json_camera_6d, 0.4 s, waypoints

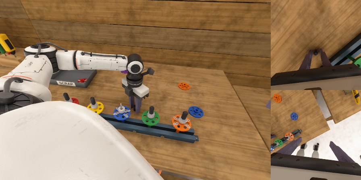R 373 66 259, 0 74 67, 66 50 -56, 128. L -2 94 643, 0 74 67, 67 50 -55, 34. Base. Head 49 42. Camera 514, 0 -74 -67
{"right": {"position": [0.373, 0.066, 0.259], "rotation": [0.754, -0.440, 0.487, 0.657, 0.505, -0.560], "gripper": 0.128}, "left": {"position": [-0.002, 0.094, 0.643], "rotation": [0.745, -0.448, 0.493, 0.667, 0.498, -0.555], "gripper": 0.034}, "base": [0.000, 0.000, 0.000], "head": [0.854, 0.733]}

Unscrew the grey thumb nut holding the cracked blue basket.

{"right": {"position": [0.373, 0.066, 0.259], "rotation": [0.754, -0.440, 0.487, 0.657, 0.505, -0.560], "gripper": 0.128}, "left": {"position": [-0.002, 0.087, 0.637], "rotation": [0.754, -0.442, 0.486, 0.656, 0.504, -0.562], "gripper": 0.044}, "base": [0.000, 0.000, 0.000], "head": [0.854, 0.733]}
